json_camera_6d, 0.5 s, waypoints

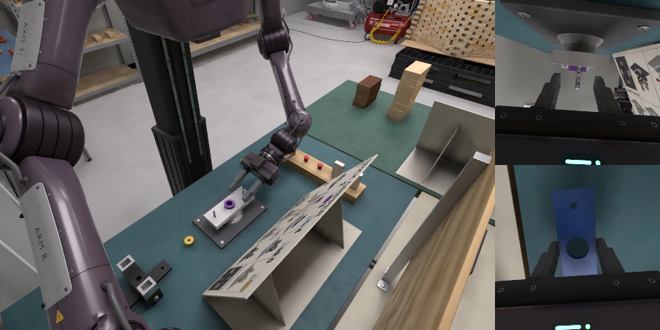R -118 407 420, -12 83 55, -77 -43 48, 51. L -24 78 765, -65 71 -25, 72 48 -50, 46. Base. Camera 1455, -2 -73 -68
{"right": {"position": [-0.118, 0.407, 0.420], "rotation": [-0.628, 0.368, -0.685, -0.769, -0.426, 0.477], "gripper": 0.051}, "left": {"position": [-0.024, 0.078, 0.765], "rotation": [0.240, 0.512, 0.825, 0.720, 0.477, -0.505], "gripper": 0.046}, "base": [0.000, 0.000, 0.000]}

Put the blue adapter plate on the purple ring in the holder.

{"right": {"position": [-0.171, 0.216, 0.436], "rotation": [-0.643, 0.362, -0.675, -0.757, -0.439, 0.485], "gripper": 0.042}, "left": {"position": [0.017, 0.034, 0.783], "rotation": [0.545, 0.596, 0.589, 0.502, 0.331, -0.799], "gripper": 0.046}, "base": [0.000, 0.000, 0.000]}
